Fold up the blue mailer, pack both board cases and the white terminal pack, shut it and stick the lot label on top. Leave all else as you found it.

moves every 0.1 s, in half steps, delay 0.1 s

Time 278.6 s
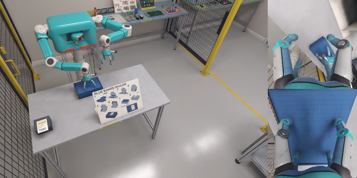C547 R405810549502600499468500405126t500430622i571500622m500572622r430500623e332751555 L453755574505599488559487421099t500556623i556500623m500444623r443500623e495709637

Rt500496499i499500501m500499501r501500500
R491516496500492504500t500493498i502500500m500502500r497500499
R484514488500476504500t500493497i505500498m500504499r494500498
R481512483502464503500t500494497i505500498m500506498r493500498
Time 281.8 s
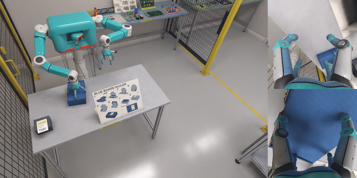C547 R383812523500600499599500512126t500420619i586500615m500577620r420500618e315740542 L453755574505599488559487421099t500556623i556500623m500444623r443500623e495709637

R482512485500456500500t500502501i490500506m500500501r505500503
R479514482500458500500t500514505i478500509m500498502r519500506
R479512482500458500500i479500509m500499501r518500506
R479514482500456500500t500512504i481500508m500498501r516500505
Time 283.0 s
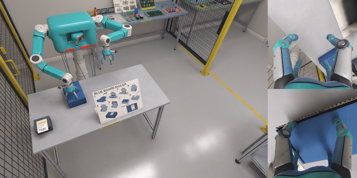C547 R374811512500600499557501582126t500440625i572500622m500581619r431500622e310735539 L453755574505599488560487421099t500556623i556500623m500444623r443500623e495709637

hold
R493514499501492502500
hold
hold
R498514505501488502500r504500501
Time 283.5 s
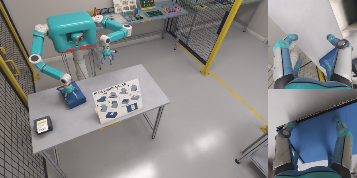C547 R372811511501600499548501588126t500440625i572500622m500581619r431500622e308735539 L453755574505599488560487421099t500556623i556500623m500444623r443500623e495709637

R508512514501474502500
R517512522501462502500
R520512528501458502500
R517510522501460502500
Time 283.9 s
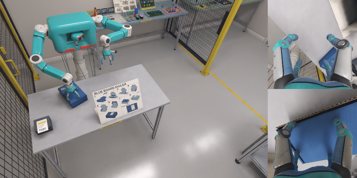C547 R375811514501600499532501595126t500440625i572500622m500581619r431500622e310735539 L453755574505599488560487421099t500556623i556500623m500444623r443500623e495709637

R516510521501462502500
R517510522501462502500
R520510528501460502500
R520510528501460502500
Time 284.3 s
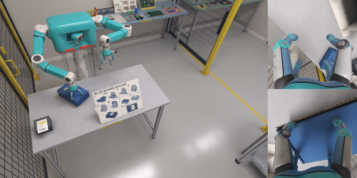C547 R379811517501600499507501600126t500439625i571500622m500581619r431500622e313735539 L453755574505599488559487421099t500556623i556500623m500444623r443500623e495709637

R520512528499460503500
R519510526499460503500
R519510526502460503500
R519510526500460504500
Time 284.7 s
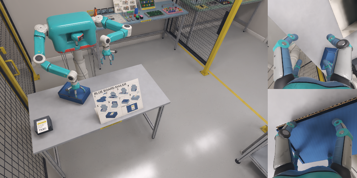C547 R384811521501600499481501598126t500439625i571500622m500581619r431500622e316735540 L453755574505599488559487421099t500556623i556500623m500444623r443500623e495709637

R520510528499460503500
R514510524499468503500
R506510515500480504500
hold
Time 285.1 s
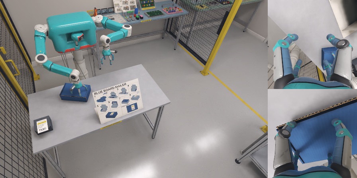C547 R388811525501600499461501592126t500439625i570500623m500581619r431500622e320735541 L453755574505599488559487421099t500556623i556500623m500444623r443500623e495709637

hold
R495472512498500501500t500497499i493500502m500492503r508500502
R489452525498504501500t500510501i474500504m500474508r527500503
R484454529495516498500t500527501i454500499m500454507r546500498
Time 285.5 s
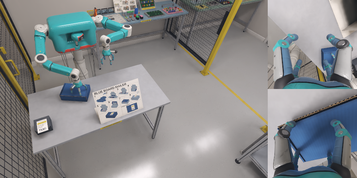C547 R388807527501600499462502592126t500436624i566500624m500576621r436500623e319734540 L453755574505599488560488421099t500556623i556500623m500444623r443500623e495709637

R479478537491528496500t500539496i442500488m500440499r557500487
R480490539490532494500t500489498i513500497m500506497r485500498
R487496526495522496500t500477498i527500499m500518496r472500500
Rt500480499i534500502m500525497r465500503
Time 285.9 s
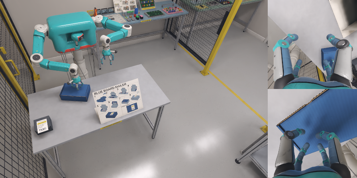C547 R385803533503600493477507597052t500466624i521500621m500531626r480500620e312732538 L453755574505599488559487421099t500556623i556500623m500444623r443500623e495709637

Rt500490498i521500498m500514497r479500498
R499498503500500500500
R499496503m500506499
hold
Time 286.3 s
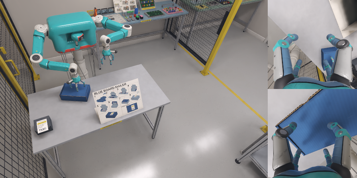C547 R384803534504600493481508598106t500440623i559500624m500559624r441500623e312732538 L453755574505599488560487421099t500556623i556500623m500444623r443500623e495709637

hold
R495498512496510497500
R491498525495522496500
R488498532495528496500
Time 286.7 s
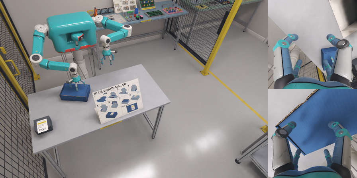C547 R384803535504600491486509599110t500438623i561500623m500562623r439500623e311733538 L453755574505599488560488421099t500556623i556500623m500444623r443500623e495709637

R487498535494530494500
R489498538493532495500
R488498544493534495500
R489498545490534494500
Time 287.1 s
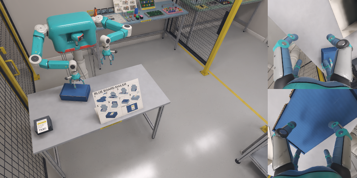C547 R381803543505599486510514599110t500438623i561500623m500562623r439500623e308735539 L453755574505599488560487421099t500556623i556500623m500444623r443500623e495709637

R490498547490534494500
R491500549493536495500
R492500546493536495500
R495500544492534493500
